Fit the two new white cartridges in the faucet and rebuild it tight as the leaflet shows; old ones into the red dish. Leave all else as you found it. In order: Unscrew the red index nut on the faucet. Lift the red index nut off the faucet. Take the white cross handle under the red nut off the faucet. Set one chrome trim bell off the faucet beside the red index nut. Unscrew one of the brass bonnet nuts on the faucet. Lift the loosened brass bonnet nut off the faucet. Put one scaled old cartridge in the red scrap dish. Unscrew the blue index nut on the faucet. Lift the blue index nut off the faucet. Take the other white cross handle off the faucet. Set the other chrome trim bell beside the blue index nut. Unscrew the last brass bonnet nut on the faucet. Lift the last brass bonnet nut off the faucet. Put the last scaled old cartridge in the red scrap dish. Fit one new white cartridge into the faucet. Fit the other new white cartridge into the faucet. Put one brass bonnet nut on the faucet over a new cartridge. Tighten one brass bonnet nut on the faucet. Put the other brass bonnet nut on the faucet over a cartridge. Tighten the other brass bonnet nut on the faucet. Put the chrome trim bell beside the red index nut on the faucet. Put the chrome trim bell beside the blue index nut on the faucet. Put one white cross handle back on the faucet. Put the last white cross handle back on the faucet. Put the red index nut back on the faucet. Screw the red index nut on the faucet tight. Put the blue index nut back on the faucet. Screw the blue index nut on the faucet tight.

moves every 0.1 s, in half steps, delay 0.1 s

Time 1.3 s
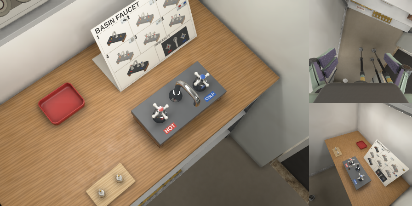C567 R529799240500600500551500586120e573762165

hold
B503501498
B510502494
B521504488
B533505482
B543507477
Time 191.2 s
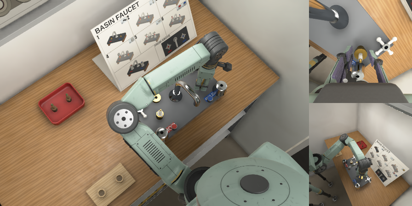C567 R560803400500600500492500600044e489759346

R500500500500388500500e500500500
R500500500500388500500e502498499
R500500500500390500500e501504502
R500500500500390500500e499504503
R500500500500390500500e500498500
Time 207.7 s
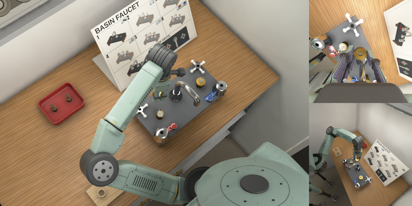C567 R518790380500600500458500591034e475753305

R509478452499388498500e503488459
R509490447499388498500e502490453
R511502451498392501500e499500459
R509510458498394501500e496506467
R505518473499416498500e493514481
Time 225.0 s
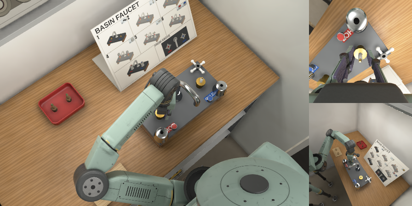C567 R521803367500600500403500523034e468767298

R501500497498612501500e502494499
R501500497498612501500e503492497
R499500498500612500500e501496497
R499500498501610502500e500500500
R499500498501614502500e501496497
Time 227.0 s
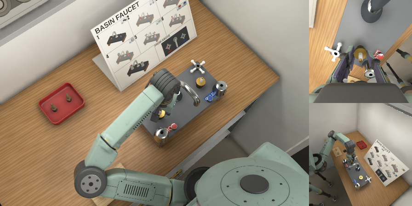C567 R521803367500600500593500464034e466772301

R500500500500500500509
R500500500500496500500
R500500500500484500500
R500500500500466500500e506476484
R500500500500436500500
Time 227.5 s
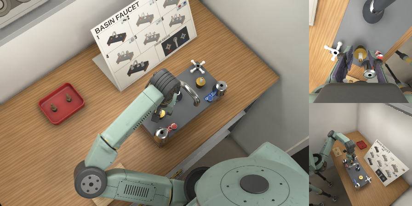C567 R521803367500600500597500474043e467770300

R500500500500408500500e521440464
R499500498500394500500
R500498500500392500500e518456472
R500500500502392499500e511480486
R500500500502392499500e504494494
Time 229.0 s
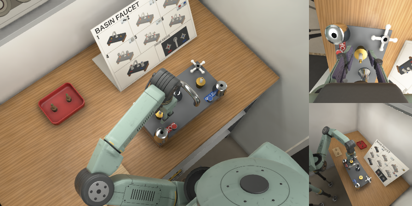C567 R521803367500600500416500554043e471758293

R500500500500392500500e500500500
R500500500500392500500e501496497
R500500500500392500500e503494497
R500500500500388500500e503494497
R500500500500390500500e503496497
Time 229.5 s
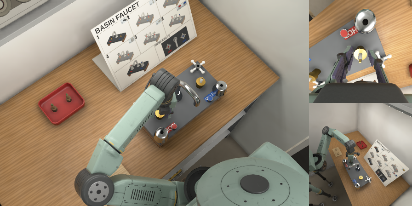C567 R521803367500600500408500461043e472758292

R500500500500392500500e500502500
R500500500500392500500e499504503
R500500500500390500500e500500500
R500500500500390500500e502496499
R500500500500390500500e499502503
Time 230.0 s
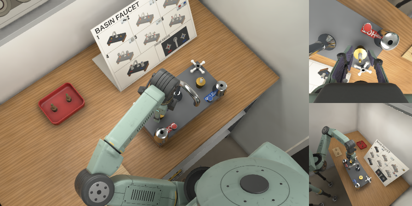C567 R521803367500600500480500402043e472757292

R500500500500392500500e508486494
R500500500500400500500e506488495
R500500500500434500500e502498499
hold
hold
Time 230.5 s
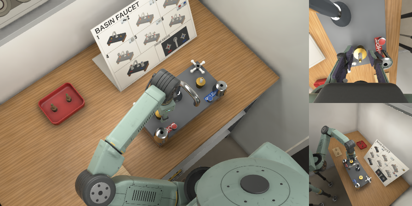C567 R521803367500600500546500411043e472757292

R500500500500500500500
hold
R500500500500500500481
R500500500500502500500
R500500500500504500500
R500500500500516500500
R500500500500534500500
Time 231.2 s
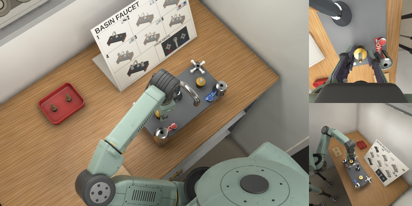C567 R521803367500600500544500410035e472757292

R500500500500566500500
R500500500500592500500e474558534
R500500500500606500500e480548529
R500500500500610500500e490526516
R500500500500610500500e498508505
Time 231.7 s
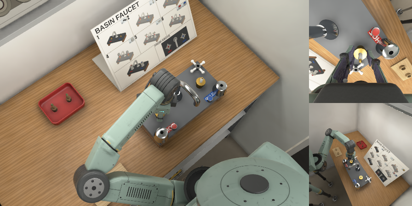C567 R521803367500600500476500403034e468767298

R502500499500610500500e499504503
R502500499500610500500e499504503
R502500499500608500500e498502501
R501500497500608500500e502494495
R501500497500610500500e502494495
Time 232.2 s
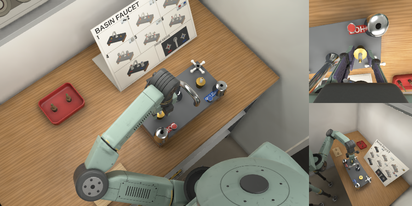C567 R521803367500600500407500464034e468767298

R501500497500610500500e502498499
R501500497498612501500e501498502
R501500497498608501500e501498502
R501500497500610500500e499504503
R501500497500610500500e499502503
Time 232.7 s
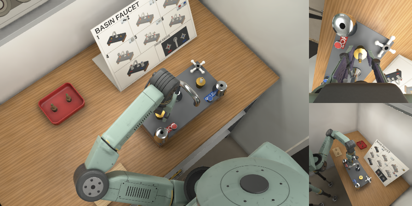C567 R521803367500600500417500556034e468767298

R501500497500612500500e501496497
R501500497501612502500e505490496
R499500498501610502500e501498497
R499500498500608500500e500500500
R499500498500610500500e500500500
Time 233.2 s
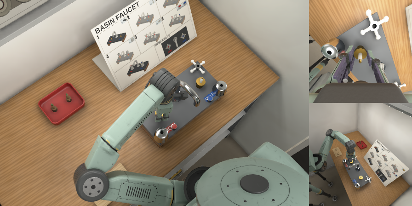C567 R521804367500600500501500600034e468767298

R499500498500608500500e498504501
R499500498500610500500e498504501
R499500498500610500500e502494495
R499500498501612502500e504490494
R499500498501610502500e499504503
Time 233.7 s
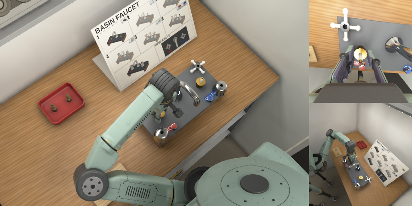C567 R521804367501600500582500557034e468766297

R499500498500614500500e497508503
R499500498500612500500e493522514
R500500500499606503500
R501500502500570500500
R498500501500530500500
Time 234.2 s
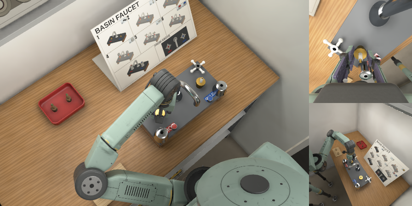C567 R521804366500600500595500469034e466773302

R500500500500506500500
hold
R500500500500500500525
hold
hold
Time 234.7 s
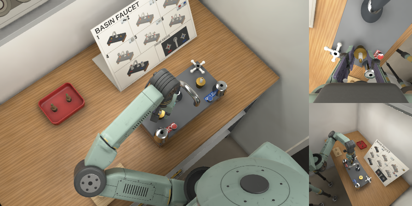C567 R521804367500600500593500464037e466773302

hold
hold
hold
R500496500500498500500
R500482496500486500500
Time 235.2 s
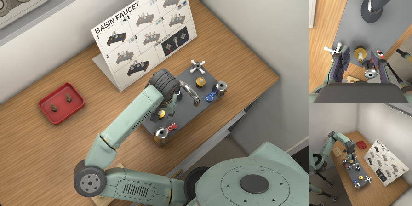C567 R521804367500600500593500464059e466773302

R500468487500468500500e511462475
R503462459500436500500e518444439
R506464431500406500500e526434404
R507474420500392500500e535438385
R507484424500394500500e542444386
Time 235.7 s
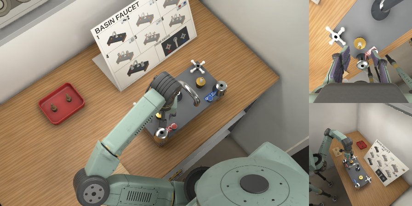C567 R522796357500600500599500515059e471760284

R505500449499416498500e538460414
R504510474499442498500e527474448
R500512491499470498500
hold
hold
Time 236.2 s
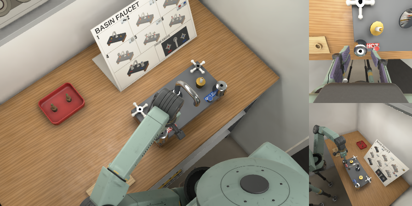C567 R522796348500600500576500565059e477754272

hold
R501520502
R501538502
R500546500
R500538500
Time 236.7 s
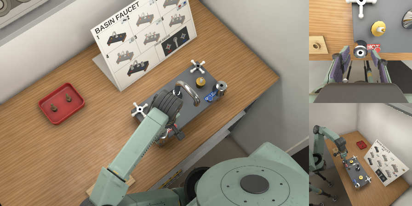C567 R522800348500600500576500564059e476756272

R500524500
R500510500
hold
hold
hold
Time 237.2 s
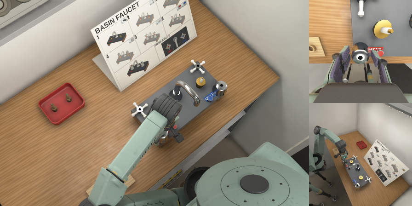C567 R522805348500600500576500564059e475758272

hold
hold
R500500500500500500476
hold
hold
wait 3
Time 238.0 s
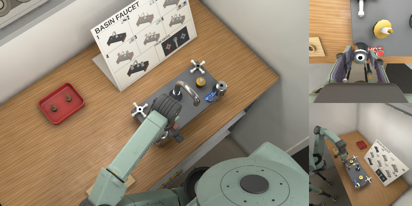C567 R522805348500600500576500564045e475758272

hold
hold
R500488500e505490497
R500468500e509484500
R500442504e511476506
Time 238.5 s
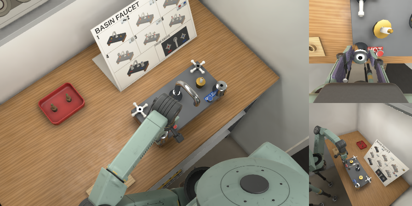C567 R522804348500600500577500564045e476756272

R499420512e514470516
R497414532e502474547
R495426557e492484578
R491454577e493484589
R491490581e490500588
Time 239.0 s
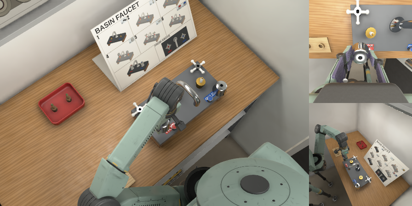C567 R522785356500600500577500564045e476751285

R495516566e483518574
R497540537e482528541
R499548512
R500546500
R500534500
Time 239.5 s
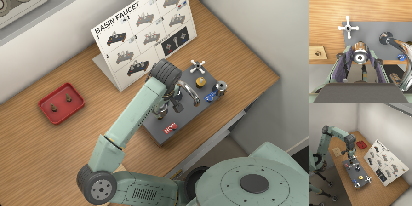C567 R521792367500600500576500564045e473755294

hold
hold
hold
hold
R500502500
R500508500
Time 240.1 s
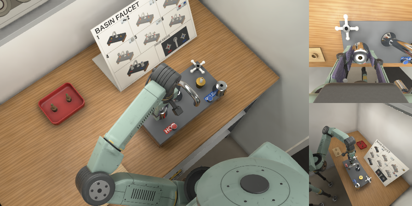C567 R521795367500600500576500564045e472757294

R500518500
R500528500
R500532500
R500532500
R500530500
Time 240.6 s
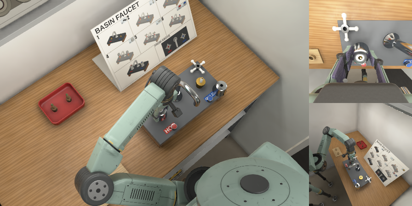C567 R521801367500600500577500564045e471759294

R500528500
R500518500
hold
R500502500
hold
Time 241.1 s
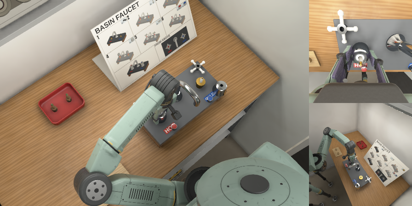C567 R521805367500600500576500564045e470761294

R500502500500500500514
hold
hold
hold
hold
hold
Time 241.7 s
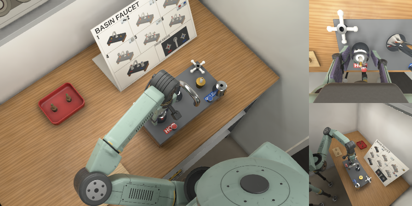C567 R521806367500600500576500564059e470761294

R500496500
R500478500
R502456499e513476499
R516434492
R534426482
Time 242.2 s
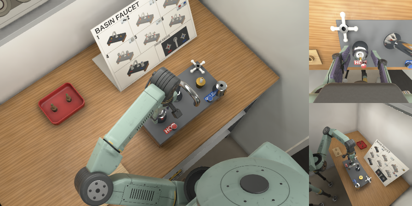C567 R522798366500600500576500564059e472757294

R560436468
R581456456e515472517
R594476450e510484531
R600488449e507492548
R604496452e511492561
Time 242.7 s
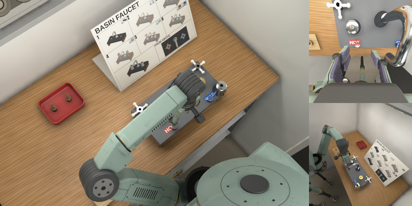C567 R542787356499600501576500564059e476751299

R605500460e513494586
R608502481e524496619
R603502508e538500641
R589502545e550510647
R572502575e554520636
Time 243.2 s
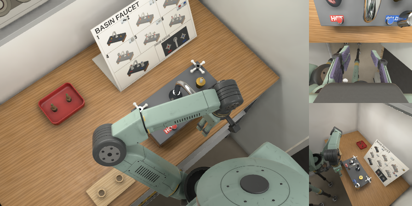C567 R567787354499600500577500564059e484749328

R550502598e549528612
R531504605e543520579
R522506611
R518510611
R516520607
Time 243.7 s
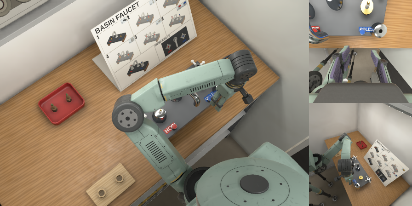C567 R576788380500600499576501564059e496753349

R515532599
R509540568
R504540538
R500528515
hold
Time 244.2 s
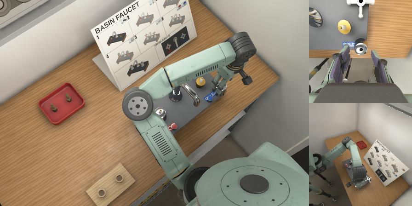C567 R579796395500600500576500564059e501758356

R500502500
hold
R500504500
R500518500
R501536502
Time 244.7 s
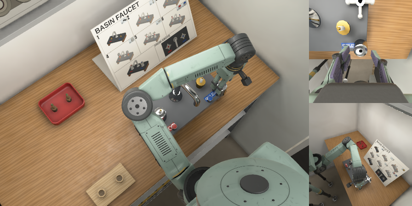C567 R579798395500600500577500564059e500758356

R499544503
R498542501
R500524500
hold
R500502500
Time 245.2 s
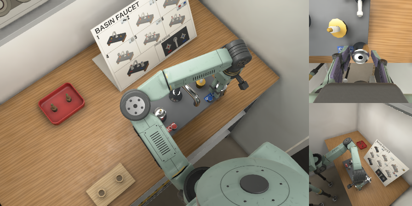C567 R579805395500600500576500564059e499762357

hold
hold
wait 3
R500500500500500500476
hold
hold
